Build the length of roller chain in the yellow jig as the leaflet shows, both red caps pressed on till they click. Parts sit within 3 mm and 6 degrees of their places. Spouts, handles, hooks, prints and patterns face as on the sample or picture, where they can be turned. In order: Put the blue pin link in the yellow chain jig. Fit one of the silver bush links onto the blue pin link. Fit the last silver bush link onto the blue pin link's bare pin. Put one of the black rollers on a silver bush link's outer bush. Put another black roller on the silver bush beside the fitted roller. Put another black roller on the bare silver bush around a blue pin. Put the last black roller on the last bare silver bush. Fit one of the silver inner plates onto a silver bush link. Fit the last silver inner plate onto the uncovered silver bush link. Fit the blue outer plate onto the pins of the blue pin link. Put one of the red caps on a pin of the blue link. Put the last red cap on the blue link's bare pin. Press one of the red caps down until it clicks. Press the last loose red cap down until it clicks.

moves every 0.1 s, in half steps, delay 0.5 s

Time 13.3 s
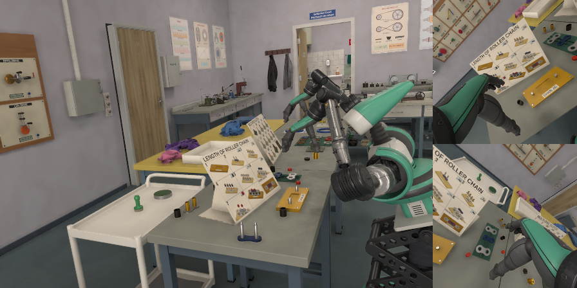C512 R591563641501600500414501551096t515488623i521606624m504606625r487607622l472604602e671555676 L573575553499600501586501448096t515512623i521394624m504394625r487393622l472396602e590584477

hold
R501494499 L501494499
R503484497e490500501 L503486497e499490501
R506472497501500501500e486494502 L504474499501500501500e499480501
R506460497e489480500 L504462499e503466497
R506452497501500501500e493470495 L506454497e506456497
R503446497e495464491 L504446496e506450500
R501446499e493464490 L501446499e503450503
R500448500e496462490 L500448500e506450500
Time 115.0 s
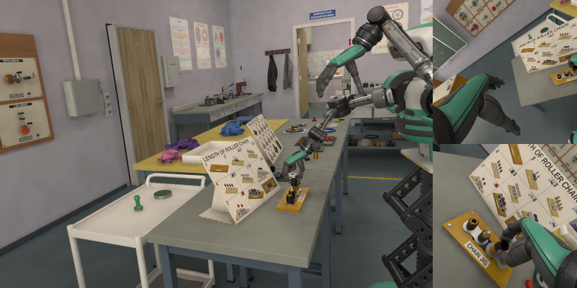C512 R574621592500600500401500516020t515529624i523564625m506565625r490543556l478542551e647553657 L591519502499600500598501483096t515512623i521394624m504394625r487393622l472396602e639530440

R500520500
R500514500
R500510500
R500504500
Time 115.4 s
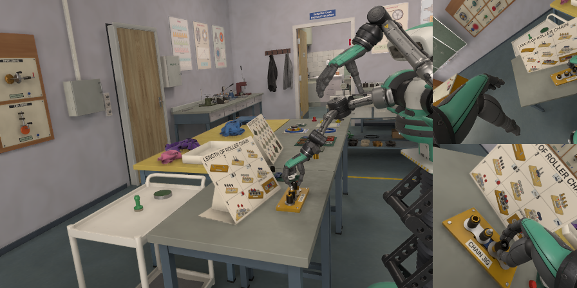C512 R574626592500600500401500516020t515529624i523564625m506565625r490543556l478542551e647555656 L591519502499600500598501483096t515512623i521394624m504394625r487393622l472396602e639530440

hold
hold
Rt500506499i500497499m500497499
R500498500t499500500i500499500m500499500
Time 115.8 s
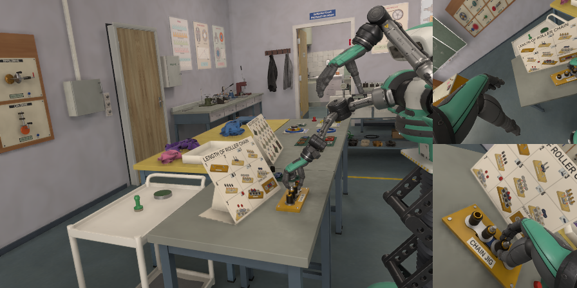C512 R574630592500600500401500516020t515529624i523564625m506565625r490543556l478542551e647557655 L591519502499600500598501483096t515512623i521394624m504394625r487393622l472396602e639530440

Rt500499500i500501500m500501500
R500496500t500499500i500502500m500502500
R500488500t500499500i500503500m500503500
R500474500t500498500i500503500m500503500
R500452500t500492500i500508500m500508500r500498504l500498503
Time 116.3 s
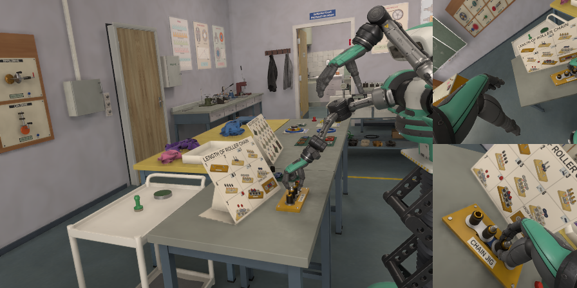C512 R574631592500600500401500516021t515528624i524564625m506565625r490543556l478542551e647557655 L591519502499600500598501483096t515512623i521394624m504394625r487393622l472396602e639530440

R501438504500502500500t500492500i500508500m500508500l500499503e501468513
R499440525500504500500r500498507l501498506
R498452551500506500500i500503500r500500504l500499504
R497468582499510499500r500500504l500500503
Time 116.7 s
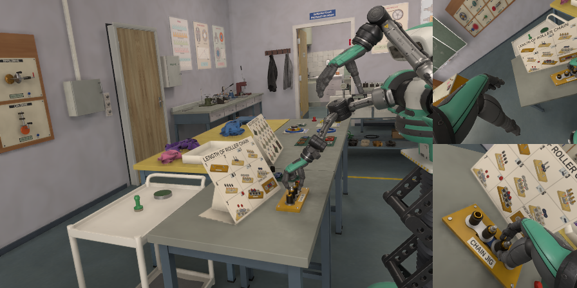C512 R574629592500600500401500516026t515526624i524567625m506567625r490543556l478542551e647556656 L591519502499600500598501483096t515512623i521394624m504394625r487393622l472396602e639530440

R495478603500512500500l500500502
R494488614500512500500r500500502e551484543
R494492614500510500500e548482537
R493496616500512500500r500499501l501500501e548486534
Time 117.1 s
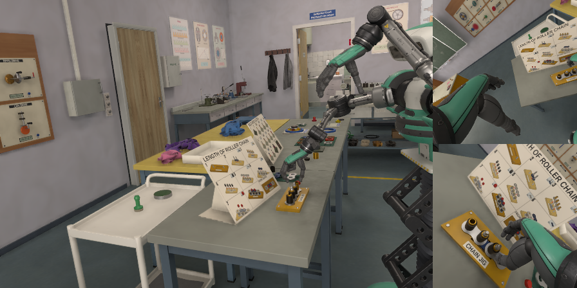C512 R573618595500600500402500518042t515519624i524575625m506576625r490541562l478540556e649550660 L591519501499600500598501483096t515512623i521394624m504394625r487393622l472396602e639530440

R494500614500512500500r500499501e543490529
R494500614500512500500e539492524
R493498616500512500500l500499501e535490520
R493498616500512500500
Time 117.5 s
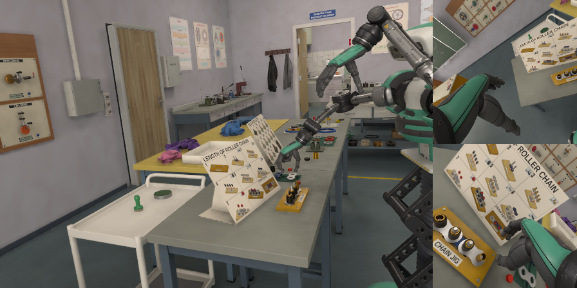C512 R572614616500600500403500525043t515518624i524576625m506576625r490541565l478540558e659547669 L591519502499600500598501483096t515512623i521394624m504394625r487393622l472396602e639530440

R493498616500512500500
R494502614500512500500
R493502616500512500500
R493508613501512501500
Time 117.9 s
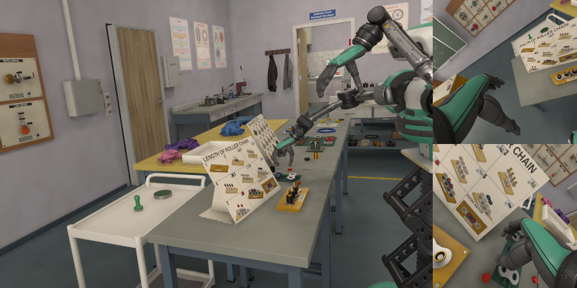C512 R571614639500600500406500533043t515518624i524576625m506576625r490540566l479540559e667545674 L591519502499600500598501483096t515512623i521394624m504394625r487393622l472396602e639530440

R493516613501512501500
R495528606501512499500e490504495
R494538596500510500500e481508491
R495550568501508501500
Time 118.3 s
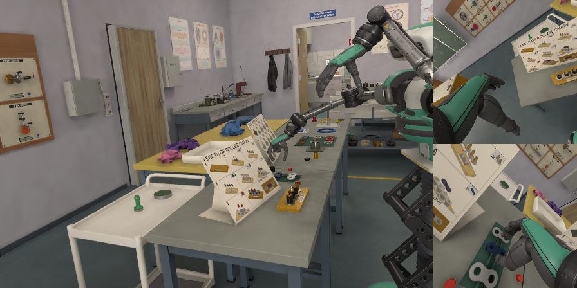C512 R569614662500600499409501541043t515518624i524576625m506576625r490540566l479539560e672545676 L591519502499600500598501483096t515512623i521394624m504394625r487393622l472396602e639530440

R497554538501508501500
R499546514
R498530504
R500514500
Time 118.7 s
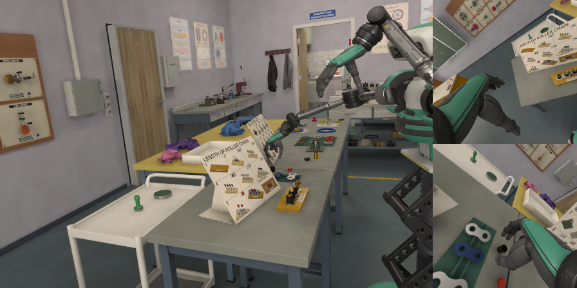C512 R567618685501600500412501548043t515518624i524576625m506576625r490540566l479539560e670546675 L591519502499600500598501483096t515512623i521394624m504394625r487393622l472396602e639530440

hold
hold
hold
hold
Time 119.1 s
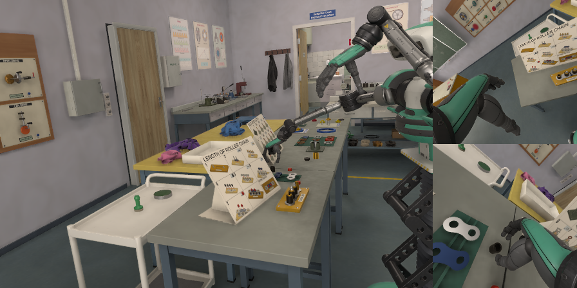C512 R567628692501600500414501552043t515518624i524576625m506576625r490540566l479539560e667550673 L591519502499600500598501483096t515512623i521394624m504394625r487393622l472396602e640530440

R499516501t500505500i500495500m500494500
R500530503t500511500i500489500m500489500
R500538500t500511500i500489500m500489500
R499530501t501503500i500499500m500498499
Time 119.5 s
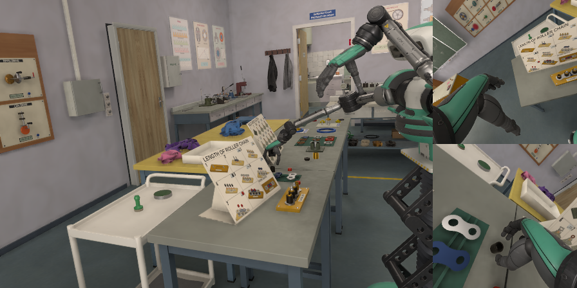C512 R567629692500600500414500552043t515518624i524576625m506576625r490540566l479539560e667550673 L591519502499600500598501483096t515512623i521394624m504394625r487393622l472396602e639530440

R500520500t501507498i499498499m500497498r500500498l500501498
Rt501512497i499495499m500495498r500500497l501500497
Rt501513496i499493498m500493498l501501497
Rt501511497r500500497l501501497
Rt501512497m500494498r500500497
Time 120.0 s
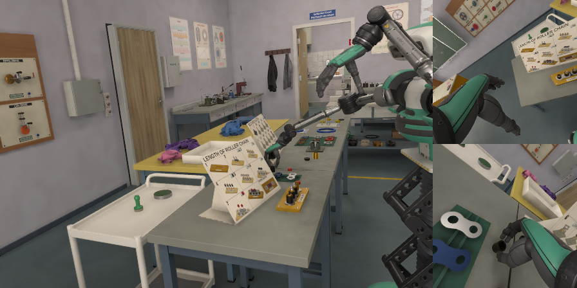C512 R567635692500600500414500552023t515527624i524566625m506566626r490540566l479539560e665553671 L591519502499600500598501483096t515512623i521394624m504394625r487393622l472396602e639530440

R500498500i499494499r500500497l500500498
R500486500r500500497l500500498
R501472499
R502444496r500501497l500501498
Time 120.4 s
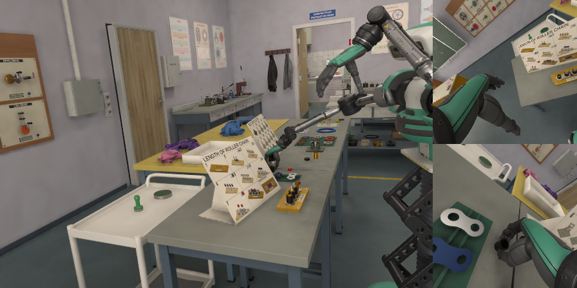C512 R567636692500600500414500552020t515530624i524566625m506565624r490540563l479540557e665554671 L591519502499600500598501483096t515512623i521394624m504394625r487393622l472396602e639530440

R502422487
R504410466500498500500e525458521
R508414441500496500500r499501499l500501499
R512432416
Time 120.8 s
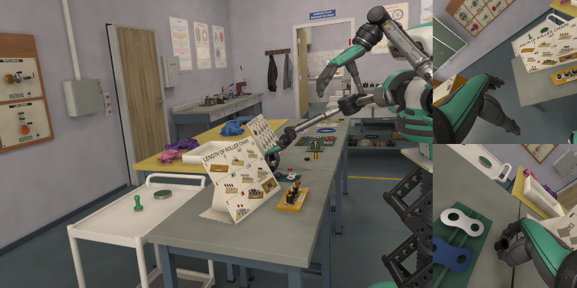C512 R567635692500600500414500552020t515530624i523566625m506565625r490540559l479540554e666553672 L591519502499600500598501483096t515512623i521394624m504394625r487393622l472396602e639530440

R514450400499496499500
R515470390499496499500r500502499l500500499
R516482387499494499500
R514492386
